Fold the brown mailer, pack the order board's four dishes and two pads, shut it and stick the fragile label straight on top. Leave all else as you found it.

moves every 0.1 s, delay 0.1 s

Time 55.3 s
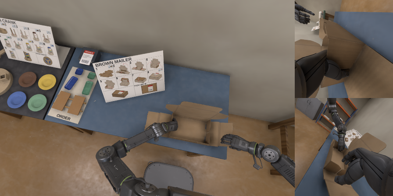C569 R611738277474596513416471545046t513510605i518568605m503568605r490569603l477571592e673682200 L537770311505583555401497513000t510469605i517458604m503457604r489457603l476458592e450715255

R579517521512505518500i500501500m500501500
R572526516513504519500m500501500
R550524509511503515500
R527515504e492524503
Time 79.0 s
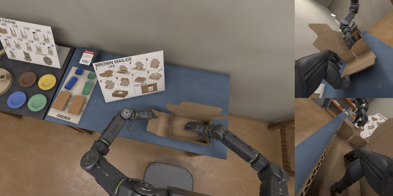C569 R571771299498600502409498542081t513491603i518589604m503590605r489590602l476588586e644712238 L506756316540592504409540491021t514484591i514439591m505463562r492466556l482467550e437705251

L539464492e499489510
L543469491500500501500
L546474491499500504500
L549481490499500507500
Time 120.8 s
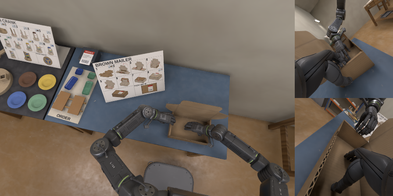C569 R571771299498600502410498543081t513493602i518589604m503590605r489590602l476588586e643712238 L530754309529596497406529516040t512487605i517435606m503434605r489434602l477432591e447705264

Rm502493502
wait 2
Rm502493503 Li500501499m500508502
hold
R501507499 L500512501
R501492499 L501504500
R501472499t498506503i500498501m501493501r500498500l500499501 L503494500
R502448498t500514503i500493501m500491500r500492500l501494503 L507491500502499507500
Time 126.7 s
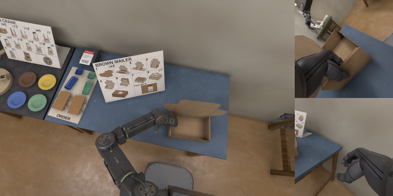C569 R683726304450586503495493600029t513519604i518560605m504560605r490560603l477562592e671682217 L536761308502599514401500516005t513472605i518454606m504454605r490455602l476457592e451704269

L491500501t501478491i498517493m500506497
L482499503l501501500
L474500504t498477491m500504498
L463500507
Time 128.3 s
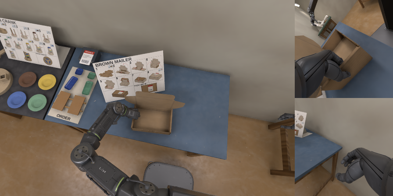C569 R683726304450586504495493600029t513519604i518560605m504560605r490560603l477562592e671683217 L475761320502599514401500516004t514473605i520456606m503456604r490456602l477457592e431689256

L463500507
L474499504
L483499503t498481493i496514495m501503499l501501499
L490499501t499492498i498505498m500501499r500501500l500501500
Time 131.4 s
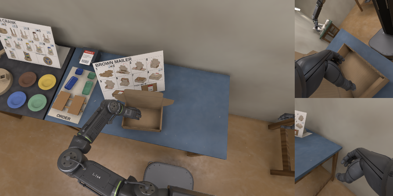C569 R683726304450586503495493600029t513519604i518560605m504560605r490560603l477562592e671683217 L475741315502599514402500519072t513503605i518419605m503418606r490418602l477418589e425677250

B500501500
B501506500
B501513499
B502521499
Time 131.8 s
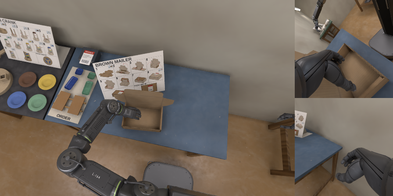C569 R682726305449586504495493600029t513519604i518560605m504560605r490560603l477562592e670683217 L474741315502599514402500519073t513503605i518418605m503418606r490418602l477418589e424677250

B503528499
B504535499
B504541498
B505547497
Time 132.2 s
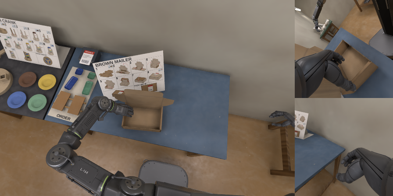C569 R669726308450586504495493600029t513519604i518560605m504560605r490560603l477562592e659682220 L461741320503599514402500519073t513503605i518418605m503418606r490418602l477418589e413677254

B506552497
B506557498
R498499500 B506561498
B507564497
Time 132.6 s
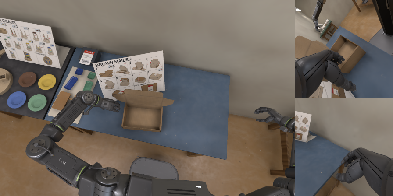C569 R648726314449586504496493600029t513519604i518560605m504560605r490560603l477562592e638683226 L440741327503599514402500520073t513503605i518418605m503418606r490418602l477418589e392677262

B508567497
B508569497
B508569497
B507569497
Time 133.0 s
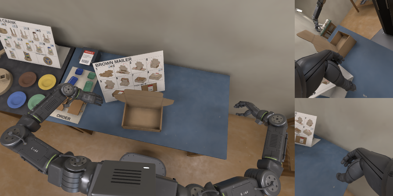C569 R621726323450586505497493600029t513519604i518560605m504560605r490560603l477562592e610683234 L413741338503599514402500521073t513503605i518418605m503418606r490418602l477418589e365677272

B507569497
B507568497
B507565497
B507562497
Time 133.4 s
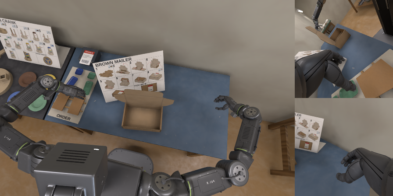C569 R593726331450586505498493600029t513519604i518560605m504560605r490560603l477562592e582683243 L386741348503599514402500522073t513503605i518418605m503418606r490418602l477418589e337677283

B507558497
B506554497
B505549498
B504543498
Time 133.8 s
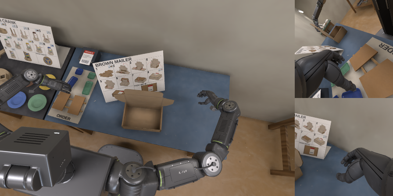C569 R571726338450586505499493600029t513519604i518560605m504560605r490560603l477562592e558683250 L363741357503599513403500523073t513503605i518418605m503418606r490418602l477418589e314677293

B504536498
B504530499
B503523499
B501516499
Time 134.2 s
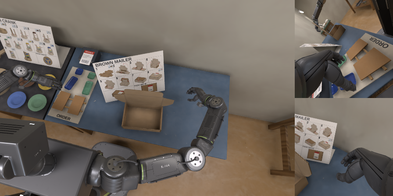C569 R557726343450586506499493600029t513519604i518560605m504560605r490560603l477562592e542683255 L349741362503599513403500523073t513503605i518418605m503418606r490418602l477418589e298677299

B501508499
hold
hold
hold
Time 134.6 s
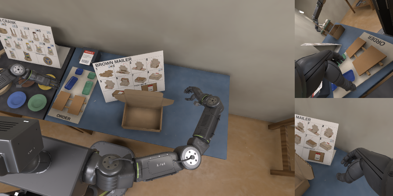C569 R554726343450586506500493600029t513519604i518560605m504560605r490560603l477562592e538683256 L347741363503599514403500523073t513503605i518418605m503418606r490418602l477418589e294677301

hold
hold
L514510517500506500500
L530520535500512500500
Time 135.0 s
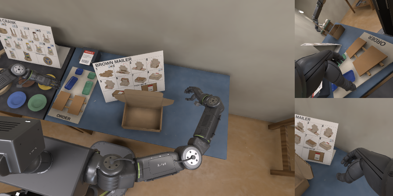C569 R555726343450586506500493600029t513519604i518560605m504560605r490560603l477562592e538683256 L347741364503599513403500524073t513503605i518418605m503418606r490418602l477418589e295677301

L544528549500517500500e556547557
L547529552500518500500e564531562
L536520538501514501500e550514547
L521509521
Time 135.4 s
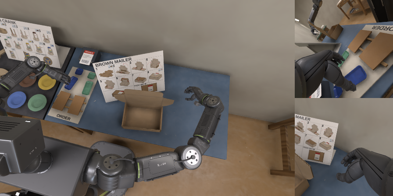C569 R555726344450586506500493600029t513519604i518560605m504560605r490560603l477562592e538683257 L360750378507599511408502540073t513503605i518418605m503418606r490418602l477418589e308690316

hold
hold
hold
L499500500500500500500
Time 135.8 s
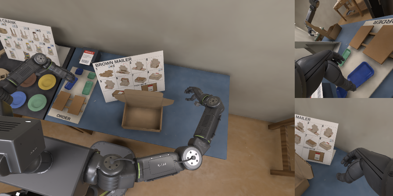C569 R555726343450586506500493600029t513519604i518560605m504560605r490560603l477562592e538682256 L363751382506599513410500544073t513503605i518418605m503418606r490418602l477418589e315691322

hold
hold
L498525501e510505505
L496548502e520514508
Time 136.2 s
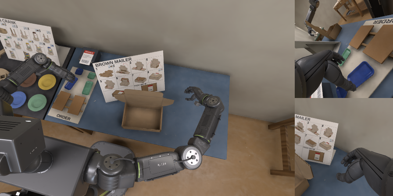C569 R555726344450586506500493600029t513519604i518560605m504560605r490560603l477562592e538683256 L363752382506599512410500544073t513503605i518418605m503418606r490418602l477418589e316691322

L496554502
L497542501t500498500i500503500m500502500r500502500l500511503
L499525500t500493500i500509500m500507500r500508500l500512503
Lt500489500i500512500m500511500r500512500
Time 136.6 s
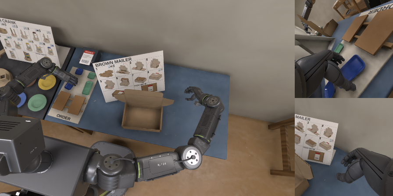C569 R555726344450586506500493600029t513519604i518560605m504560605r490560603l477562592e538682256 L362767383506599512410501544070t513502605i518420605m503419606r490419602l476424590e321696324

Lt500490500i500510500m500511500r500511500
Lt500492500i500505500m500505500r500505500
Lt500498499i500504500m500504499r500503500
L498501499i500502500m500501499l500503500
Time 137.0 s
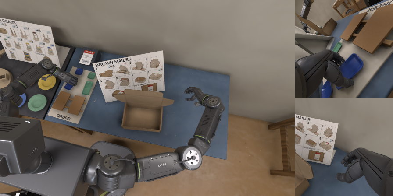C569 R555726343450586506500493600029t513519604i518560605m504560605r490560603l477562592e538682256 L363768383506599512410500544051t513492605i518428605m503429606r490430602l476430592e323697325

Lt499495500i500504500m500502499r500501500
L498499499t499492500i500505500r500501500
L499488499t500491500i500508500m500504500l500501500
L500473498m500505500l500503500
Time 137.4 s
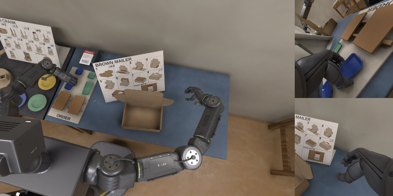C569 R555726343450586506500493600029t513519604i518560605m504560605r490560603l477562592e538683256 L363768383506599512410500544049t513491605i518430605m503430605r490430602l476432592e323697325

L509455489500499500500i500505500m500506500
L519445475500497500500t500491500r500502500
L534454457500494500500m500504499
L545469443500492500500e470483480
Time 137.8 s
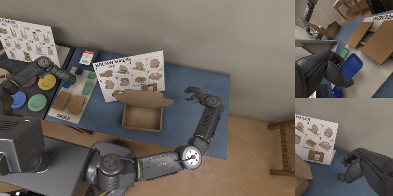C569 R555726344450586506500493600029t513519604i518560605m504560605r490560603l477562592e538682256 L366755379505599513409499543048t513492605i518432605m503431606r489431602l476435592e316692322

L553482434499491499500e477487483
L556488431499491498500e485493487
L557490429499491498500e493499492
L559491430499491498500e501506498
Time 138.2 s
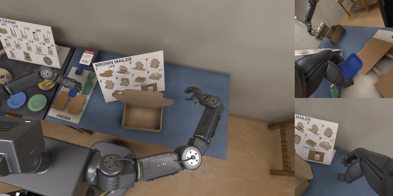C569 R555726343450586506500493600029t513519604i518560605m504560605r490560603l477562592e538683256 L383749359503599514406498533048t513492605i518432605m503431605r489431602l476435592e307687316

L562493434499490498500e511513506
L567494439499490498500
L573496447499490498500
L577496453500490498500t499491499
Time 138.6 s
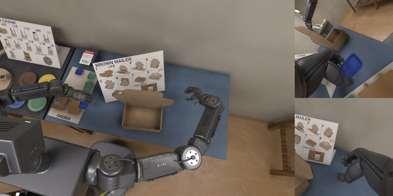C569 R555726343450586506500493600029t513519604i518560605m504560605r490560603l477562592e538683256 L403747339502599514403499523047t513492605i518432605m503431605r489431602l476435592e310691317

L579497458500490499500
L581497462500491499500
L583498469500493499500
L585499476500495499500
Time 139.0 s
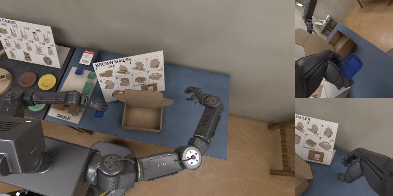C569 R555726343450586506500493600029t513519604i518560605m504560605r490560603l477562592e538683256 L429747326501599513401499513047t513491605i518432605m503431605r489431602l476435592e328704324

L587499484
L588498490
L588498493
L588499493501500499500
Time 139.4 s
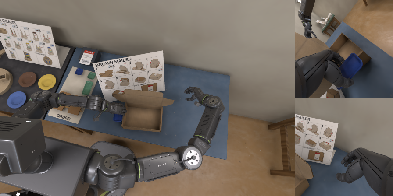C569 R555726343450586506500493600029t513519604i518560605m504560605r490560603l477562592e538683256 L458747322501599513400499509047t513491605i518432605m503431605r489431602l476435592e357712327

L587503492e586488490
L581506491e580476492
L558505494e557476495
hold
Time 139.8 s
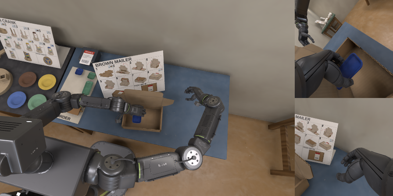C569 R555726343450586506500493600029t513519604i518560605m504560605r490560603l477562592e538682256 L486748320500599513400499509047t513491605i518432605m503431605r489431602l476435592e385710326

L510500499
hold
hold
hold
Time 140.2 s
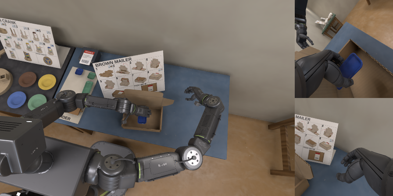C569 R555726343450586506500493600029t513519604i518560605m504560605r490560603l477562592e538682256 L491748319501599514400500509047t513491605i518432605m503431605r489431602l476435592e393706325

L500520500e502502498
L499539500e502509492
L499552500e503514487
L498551499e504516484
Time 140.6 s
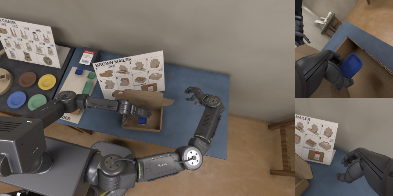C569 R555726343450586506500493600029t513519604i518560605m504560605r490560603l477562592e538683256 L491756320501599514400500509047t513491605i518432605m503431605r489431602l476435592e393707324

L498541499e504513486
L498529499t499493500i500503500m500502500
L498516499t500498500i500501500m500501500r500501500
Lt500501500i500499500m500499500r500499500l500499500
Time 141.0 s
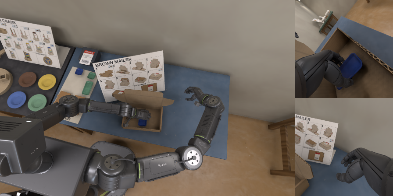C569 R555726343450586506500493600029t513519604i518560605m504560605r490560603l477562592e538682256 L491769320501599514400500509048t513492605i518432605m503431605r489431602l476435592e394711320

Lt500501500m500499500r500498500l500498500
Lt500501500i500497500m500498500r500497500l500497500
Lt500502500i500497500m500497500r500497500l500497500
Lt500505500i500492500m500494500r500494500l500493500
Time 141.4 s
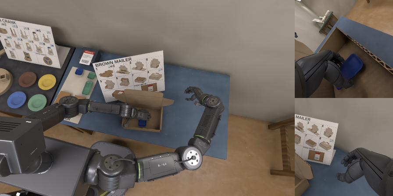C569 R555726343450586506500493600029t513519604i518560605m504560605r490560603l477562592e538682256 L491770320502599514400501509051t513494605i518431605m503430605r489428602l476433592e394712319

Lt500507500i500489500m500493500r500494500l500489499
Lt500504500i500487500
Li500490499
L499497499l501499499
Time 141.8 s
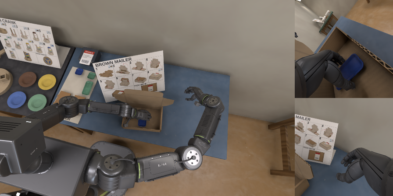C569 R555726343450586506500493600029t513519604i518560605m504560605r490560603l477562592e538682256 L491770320502599514400501509065t513500605i517421606m503423605r489422602l476422591e394712319

L495475499
L489450498t500499500
L480433499t500494500i500505501m500502500
L470431499t500492501i500506502
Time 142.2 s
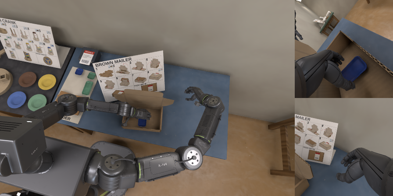C569 R555726343450586506500493600029t513519604i518560605m504560605r490560603l477562592e538682256 L489761319502599514400500509067t513499605i517417605m503422605r489422602l478424591e392710322

L453447502500502500500t500498501i500503501m500499500r500497500l499495498e460482529
L437467505500503501500t500509500i500494500m500492500r500492500l499492497
L425484508500504501500t500516498i500490499m500487500r500490500l500493497
L419495509499504501500t500514498i500491498r500491500l499491495
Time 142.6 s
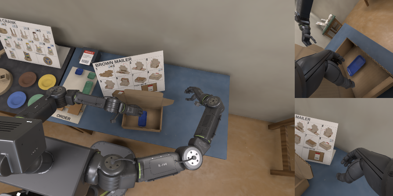C569 R555726343450586506500493600029t513519604i518560605m504560605r490560603l477562592e538682256 L474745320502599515401501511069t513499605i517417606m503419606r489417603l477419590e380705331

L417500510499504501500
L417502510
L417503511499503501500
L417504513499504501500
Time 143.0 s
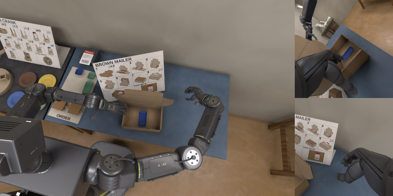C569 R555726343450586506500493600029t513519604i518560605m504560605r490560603l477562592e538682256 L448745324503599514401501515081t513510603i517412605m503411605r489410603l477415587e354704333

L418504516500504501500
L419505518500504501500
L419505520500504501500
L420505521499504501500
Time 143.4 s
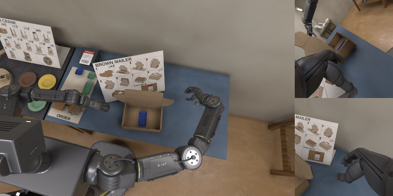C569 R555726343450586506500493600029t513519604i518560605m504560605r490560603l477562592e538683256 L422746329503599514402500519081t513511603i517412604m503411605r489410603l477415587e327697328

L420505522
L420505523500503500500
L419505523500503500500
L423504522500503500500
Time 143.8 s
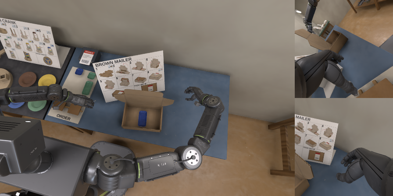C569 R555726343450586506500493600029t513519604i518560605m504560605r490560603l477562592e538683256 L397748336504599514403500523081t513511603i517412604m503411605r489410603l477415587e307686317

L444503516
hold
L487500503
hold
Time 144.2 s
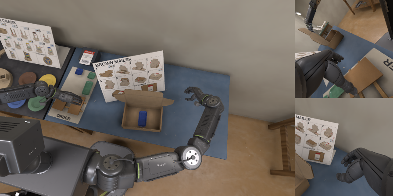C569 R555726343450586506500493600029t513519604i518560605m504560605r490560603l477562592e538683256 L380749340504599513403501525081t513511603i517412604m503411605r489410603l477415587e298678307

hold
hold
L498525501e507509507
L498549503e512519511
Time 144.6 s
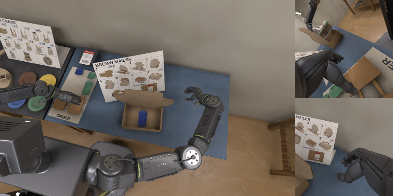C569 R555726343450586506500493600029t513519604i518560605m504560605r490560603l477562592e538683256 L380750340504599513403500525081t513511603i517412604m503411605r489410603l477415587e298678307

L498555502e514522512
L498543501t500493501i500503501m500503500r500503500l500503502
L498525499t500491501i500508501m500508500r500509500l500505503
Lt500492501i500512501m500512500r500512500
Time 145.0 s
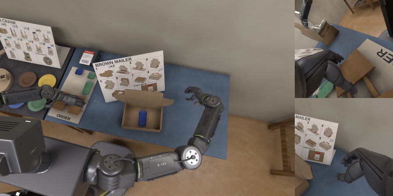C569 R555726344450586506500493600029t513519604i518560605m504560605r490560603l477562592e538683256 L379765342504599513403500525081t513507604i517414605m503412605r489412603l477416588e301684310

Lt500494501m500510500r500510499l500504502
Li500496499m500497500r500501499l500499499
Lt501487502i500495500m500496500r500499500
Lt501481502i500501501m500497500r500497500
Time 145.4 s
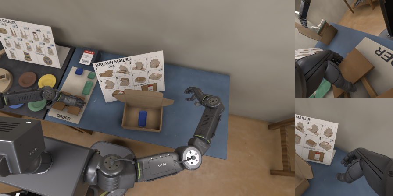C569 R555726343450586506500493600029t513519604i518560605m504560605r490560603l477562592e538683256 L379767341504599513403500525074t513504604i517417606m503418606r489419602l477421590e302685310

L500500500t500485501m501502500r500503501
L500498500i500508502m501504500
L500488499t499488501r501505501
L501474499m500504500
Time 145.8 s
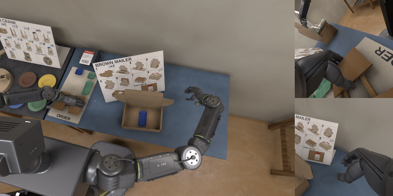C569 R555726343450586506500493600029t513519604i518560605m504560605r490560603l477562592e538683256 L379767341504599513403500525072t513500605i517415606m504416605r489417602l478421590e302685310

L507454496500499500500
L518442492
L537450484500497500500
L556467477500495500500
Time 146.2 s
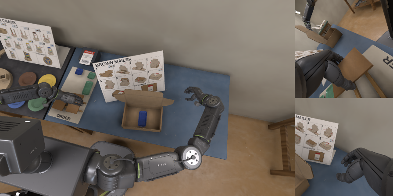C569 R555726343450586506500493600029t513519604i518560605m504560605r490560603l477562592e538683256 L382752340503599514403500524072t513501605i517416606m503417605r490418602l477421590e300680309

L570483471500494500500
L577492469500493499500
L580496467500493499500e556538538
L580498467500493499500
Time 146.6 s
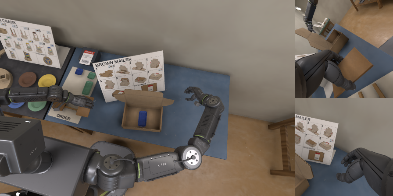C569 R555726344450586506500493600029t513519604i518560605m504560605r490560603l477562592e538683256 L405747332501599513402499518072t513501605i517416606m503417605r490418602l477421590e308686317

L581498468500493499500
L581498471500493499500t501486500i500506501m500502500r500503500
L583498478
L584499486
